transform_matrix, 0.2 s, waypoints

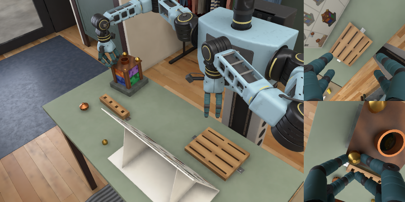R 291 -559 164, 1 1 -100, -49 87 0, 18, tips 18 -17 130, 19 17 131, -19 6 127, -19 -5 127. L 252 51 251, 0 0 -100, -78 -63 0, 79, tips 19 48 131, 19 -48 131, -19 -48 131, -19 48 131. Base. Camera 802 453 895, -43 -60 -67, -75 65 -10
right matrix: -0.872 -0.488 0.013 0.291 -0.488 0.873 0.013 -0.559 -0.017 0.005 -1.000 0.164; gripper: 0.018; thumb: 0.018 -0.017 0.130; index: 0.019 0.017 0.131; middle: -0.019 0.006 0.127; ring: -0.019 -0.005 0.127
left matrix: 0.626 -0.780 -0.004 0.252 -0.780 -0.626 0.003 0.051 -0.005 0.001 -1.000 0.251; gripper: 0.079; thumb: 0.019 0.048 0.131; index: 0.019 -0.048 0.131; middle: -0.019 -0.048 0.131; ring: -0.019 0.048 0.131
base: 0.000 0.000 0.000

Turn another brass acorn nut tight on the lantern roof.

right matrix: -0.947 -0.321 0.020 0.292 -0.321 0.947 0.006 -0.562 -0.021 -0.001 -1.000 0.165; gripper: 0.003; thumb: 0.018 -0.003 0.125; index: 0.019 -0.006 0.121; middle: -0.019 -0.003 0.122; ring: -0.019 0.003 0.122
left gripper: 0.080; middle: -0.019 -0.049 0.131; ring: -0.019 0.049 0.131
